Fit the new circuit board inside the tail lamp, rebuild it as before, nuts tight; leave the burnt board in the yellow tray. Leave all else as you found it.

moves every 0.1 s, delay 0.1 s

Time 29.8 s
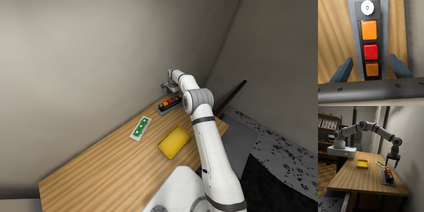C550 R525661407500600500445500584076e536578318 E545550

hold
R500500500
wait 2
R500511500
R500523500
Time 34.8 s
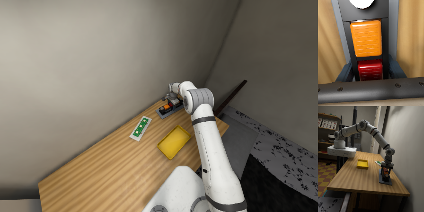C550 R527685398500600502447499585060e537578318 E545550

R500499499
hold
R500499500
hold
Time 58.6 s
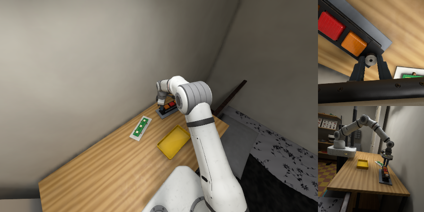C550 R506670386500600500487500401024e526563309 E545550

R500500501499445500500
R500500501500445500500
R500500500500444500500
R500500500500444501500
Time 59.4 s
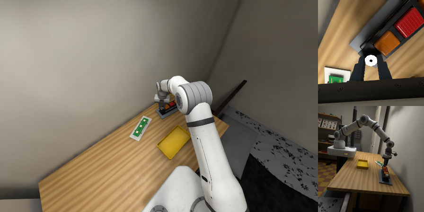C550 R506670386500600500600500492024e526563309 E545550

R500499500500552500500
R500499500500556500500
R500499500501556499500
R500500500500556499500
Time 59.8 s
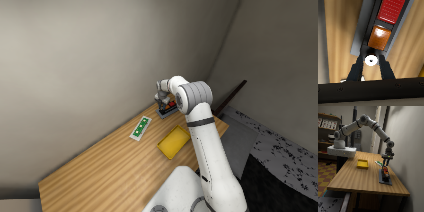C550 R506670386500600500576500436032e526563309 E545550

R499500500500556500500
R500500500500556500500
R500499500501555499500
R500499500500555499500
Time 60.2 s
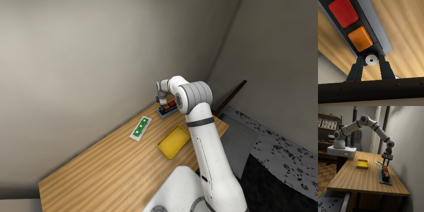C550 R505670386500600500503500400032e526563309 E545550

R500500499500556500500
R501500500500556500500
R500499500500556499500
R500500500500556499500
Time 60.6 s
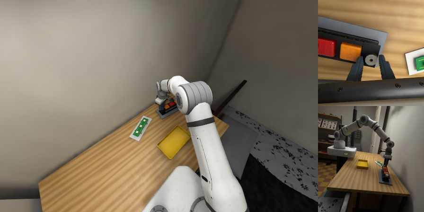C550 R506670386500600500428500430032e526563309 E545550

R500500500501556500500
R500500500501555500500
R500500499500555500500
R500500500500556499500
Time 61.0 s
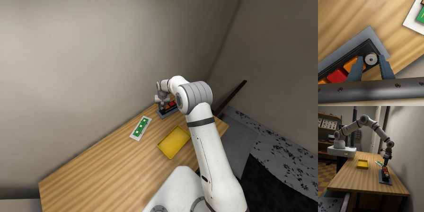C550 R506670386500600500400500506032e526563309 E545550

R500500500500556499500
R500500500501556500500
R500500500501556500500
R500500500500556500500
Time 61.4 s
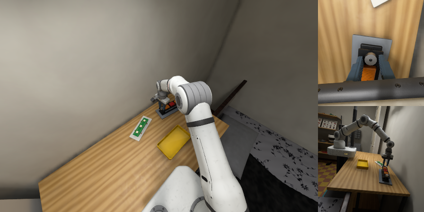C550 R506670386500600500438500578032e526563309 E545550

R500500500500555500500
R500500500500555499500
R500500500501556499500
R500500500501549500488
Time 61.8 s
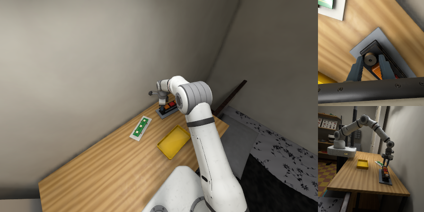C550 R506670386500600500515500599032e526564309 E545550

R500500500500510500500
R500500499500468500500
R500500500500448500500
R500499501500444500500
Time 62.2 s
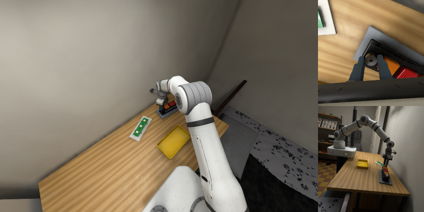C550 R505670386500600500533500595025e526563309 E545550

R500499501500443500500
R500499501499443501500
R500499501499444501500
R500499501500444500500
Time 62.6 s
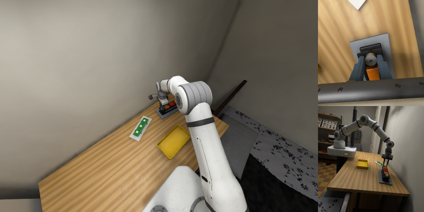C550 R505670386500600500451500587025e526563309 E545550

R500499501500444500500
R500499501500444500500
R500499501500444501500
R500499501500444501500
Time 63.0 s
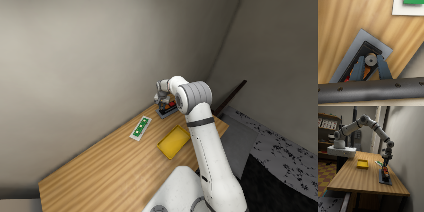C550 R505670386500600500403500523025e526563309 E545550

R500499501500444500500
R500498501500444500500
R500498501500444501500
R500498501500444501500
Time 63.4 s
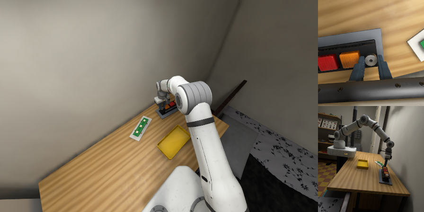C550 R506670386500600500418500443025e526563309 E545550

R500498501500444501500
R500498501500444500500
R500498501500444500500
R500498501500444501500
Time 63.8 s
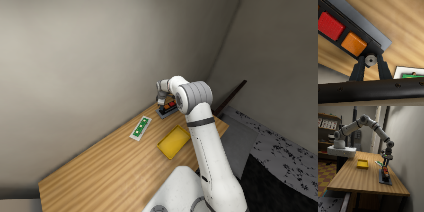C550 R506670386500600500487500401025e526563309 E545550

R500498501499444501500
R500498501500444500500
R500498501500444500500
R500498500500445500500
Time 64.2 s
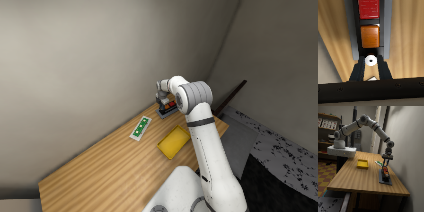C550 R506670386500600500565500424025e526563309 E545550

R500499500500445501500
R500499500500448501500
R500500500500467500500
R500500500500488500500
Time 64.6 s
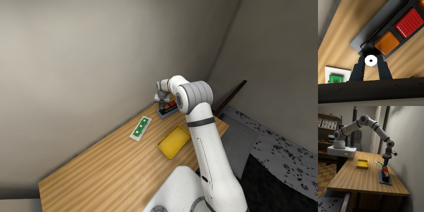C550 R506669386500600500600500495025e526563309 E545550

hold
hold
R500493500
R500487499500501500500
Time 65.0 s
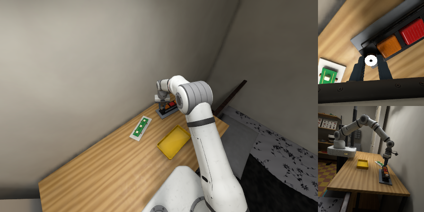C550 R506669386500600500600500505025e526563309 E545550

R501487498500505500500
R501490495500512500500
R503494491500528499500
R505497486500542499500
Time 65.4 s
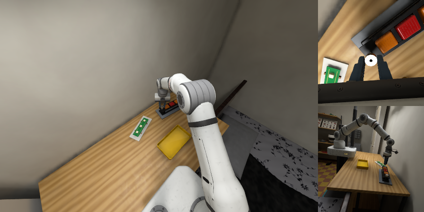C550 R506665385500600500600500496025e526560307 E545550

R506499483500549500500
R506500482500552500500
R507500482500553499500
R506500483500552499500
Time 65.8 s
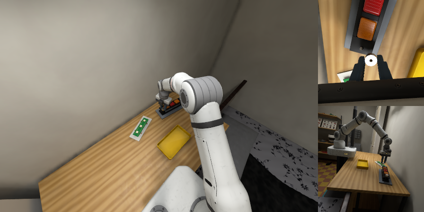C550 R508664378500600500574500433025e527554303 E545550

R506501483500552500500
R507506482500552500500
R507516482500552500500
R506528483500552499500
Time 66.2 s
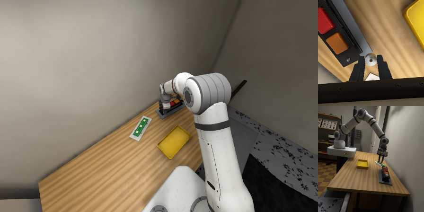C550 R511665371500600500506500400025e529550300 E545550

R505537484500551499500
R505540485500546500500
R504531489500530500500
R502519495500515500500
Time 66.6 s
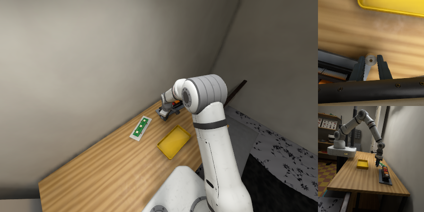C550 R513680364500600500437500423025e528553302 E545550

R500509498
R500504499500502500511
hold
hold
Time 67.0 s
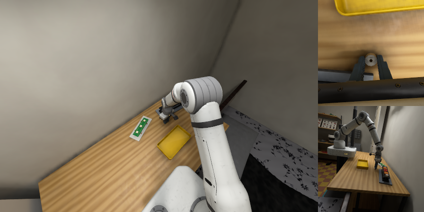C550 R514685362500600500427500432025e528556304 E545550

hold
hold
R500500500
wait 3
R500493500
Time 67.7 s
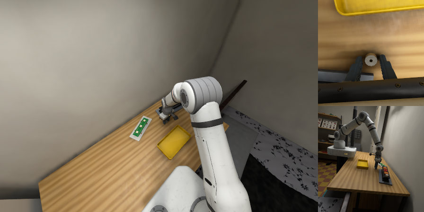C550 R514686362500600500426500432036e528556304 E545550

R501485502500503500500
R506472508501517500500
R511462515500531500497
R514458521500542500500
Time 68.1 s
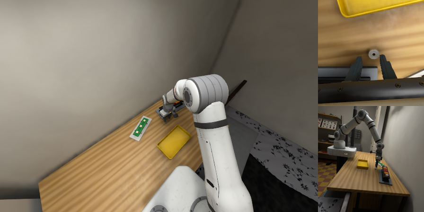C550 R515677365500600500416500446036e529552302 E545550

R516463525500549499500
R516475526500551499500
R516487525500552500500
R517496525500552500500
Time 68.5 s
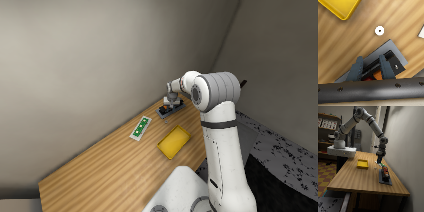C550 R522663375500600500401500515033e534549301 E545550

R517499525501552499500
R517500525501551499500
R516500525501551500500
R517500526500552500500
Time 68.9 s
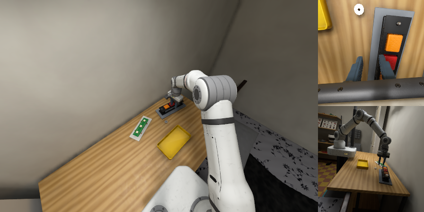C550 R530662386500600500439500580033e538555306 E545550

R517500526500552499500
R517500525501552499500
R516500525501552500500
R516500525501551500500
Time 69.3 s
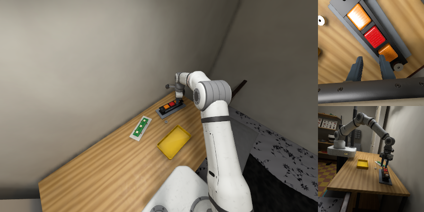C550 R537662397500600500513500599033e542564312 E545550

R517501525500551499500
R516500525500552499500
R516500524501550499500
R514500520501541500500
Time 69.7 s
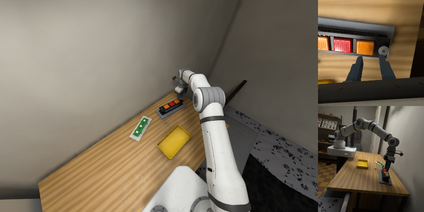C550 R545662408500600499578500562033e546575318 E545550

R509500514501530500500
R504500507500516500500
R501500502500505499500
hold
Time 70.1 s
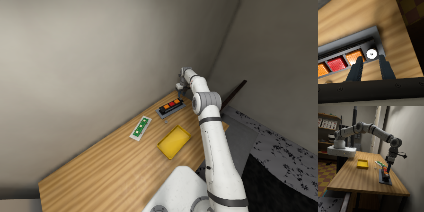C550 R548663413500600500596500529033e548585322 E545550

hold
hold
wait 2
R501507500
R501514500
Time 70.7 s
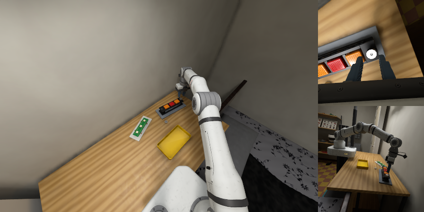C550 R548663413500600500596500530033e548585322 E545550

R501518500
R500517500
R500511500
hold
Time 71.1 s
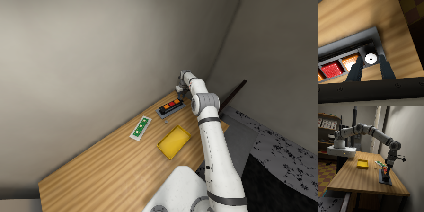C550 R548669413500600500596500530033e548588323 E545550

hold
R500500500500500500481
hold
hold
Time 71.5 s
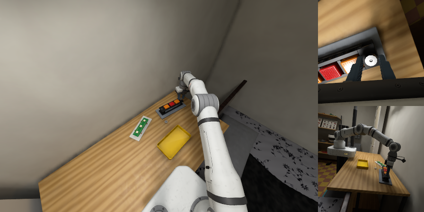C550 R548671413500600500596500530029e548589323 E545550

hold
hold
hold
R500499499500477501500
R500499499500454501500
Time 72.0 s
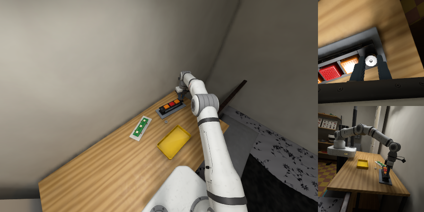C550 R548671413500600500596500530024e548589323 E545550

R500499500500446501500
R501499500499446500500
R501499500499445500500
R501499500500444500500
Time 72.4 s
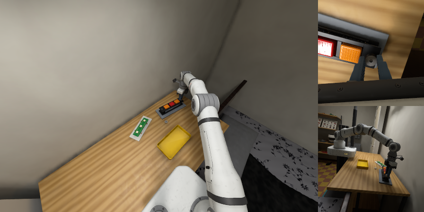C550 R548671413500600500551500586024e548589323 E545550

R501499501500445501500
R501499501500445501500
R501499501500445500500
R501499501500445500500
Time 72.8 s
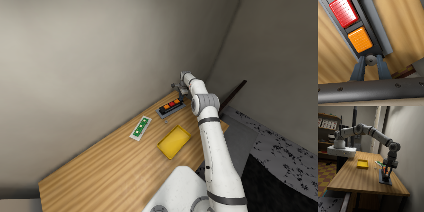C550 R548671413499600500471500596023e548589323 E545550

R501499502500445500500
R501499502500445500500
R500499502500444500500
R500499502500444501500
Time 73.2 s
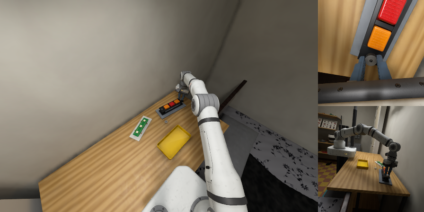C550 R548671412500600499410500544023e548589323 E545550

R500499502500445501500
R500499502501445501500
R500499502501445501500
R499499502500445501500
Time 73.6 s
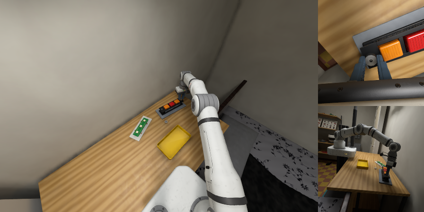C550 R549671412500600499407500464023e548589323 E545550

R499499502500445501500
R499499502500445501500
R499499502500445501500
R499499502500444501500
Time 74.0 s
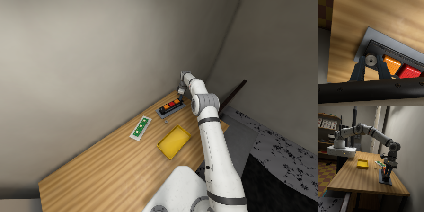C550 R549671413500600500463500407023e548589323 E545550

R499499501500444501500
R499499501500445501500
R499499501500445501500
R499499501500445501500
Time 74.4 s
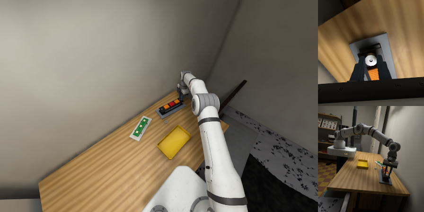C550 R549670413500600500544500410023e548588323 E545550

R499499501500445501500
R499499501500452501510
R500499500500491500509
R500499500500532500500
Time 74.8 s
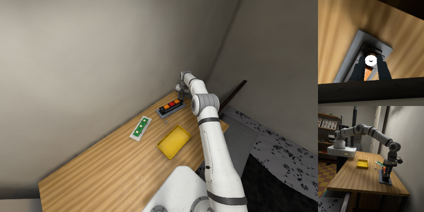C550 R549670413500600500594500467023e548589323 E545550

R500500500500552500500
R500500500501556500500
R500499500501556499500
R499499500500556499500
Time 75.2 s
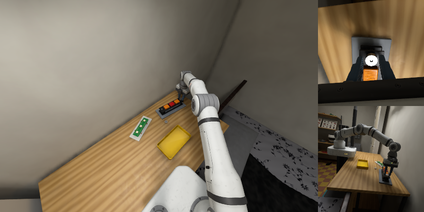C550 R549670413500600500557500418032e548589323 E545550

R499500500500556500500
R500500500500555500500
R501499499500555500500
R500500499500556499500
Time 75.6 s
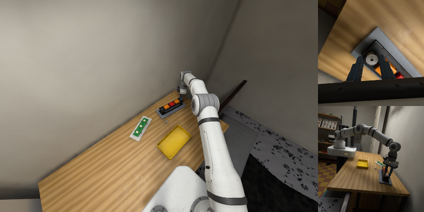C550 R548670413500600500478500403032e548589323 E545550

R500500500500556499500
R499500500500556500500
R500500500501556500500
R500500500501556499500
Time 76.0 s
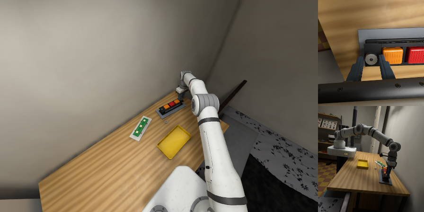C550 R548670413500600500413500451032e548589323 E545550

R500499500500556499500
R500500500500555500500
R500500500500555500500
R500499499500556500500
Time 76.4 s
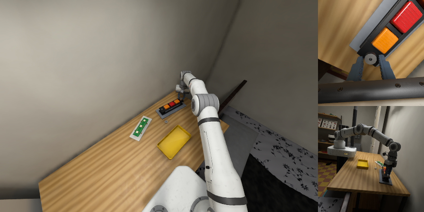C550 R549670413500600500405500532032e548589323 E545550

R500499499500556499500
R500500500501556499500
R500500500501556500500
R500500500500556500500
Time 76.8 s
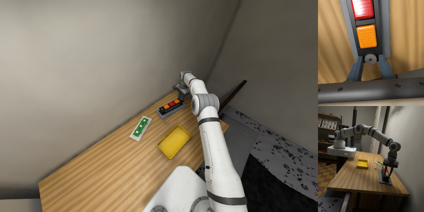C550 R548670413500600500460500592032e548589323 E545550

R500501500500555500500
R500501500500555499500
R500499500500556499500
R500500500501549499487
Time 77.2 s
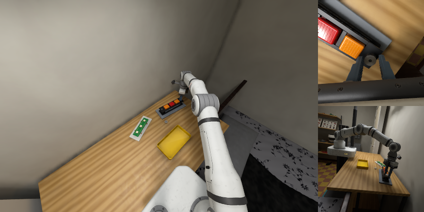C550 R549671413500600500541500591032e548589323 E545550

R500500500501510500500
R500499500500468501500
R501499501500447501500
R501499501500443500500
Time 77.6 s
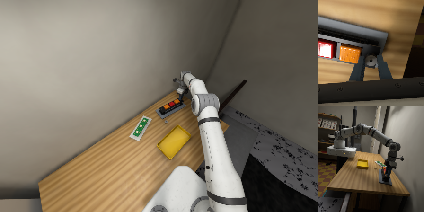C550 R548671413500600500556500583025e548589323 E545550

R501499501500443500500
R501499501500443500500
R501499501500443500500
R501499501500443500500
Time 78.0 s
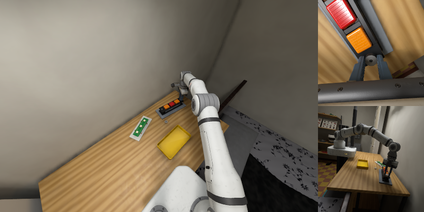C550 R548671413500600500476500597025e548588323 E545550

R501499502500443500500
R501499502500444500500
R501499502500444500500
R500499502500443501500
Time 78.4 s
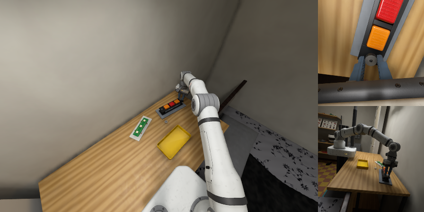C550 R548671413500600500412500548025e548588323 E545550

R500499502500443501500
R500499502500443501500
R500499502501443500500
R500499502501443501500
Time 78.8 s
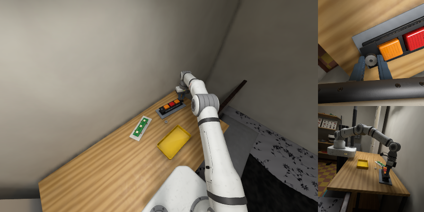C550 R549671412500600499406500467025e548589323 E545550

R500499502500443501500
R500499502500443501500
R500499502500443501500
R499499502500443501500
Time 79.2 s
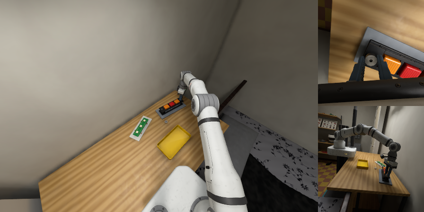C550 R549671413500600499461500408025e548589323 E545550

R499499501500443501500
R499499501500443501500
R499499501500443500500
R499499501500443500500
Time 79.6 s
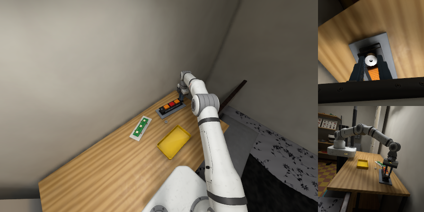C550 R549670413500600499542500409025e548589323 E545550

R500499501500444501500
R500499501500447501500
R500499501500467501500
R500499501501488500500
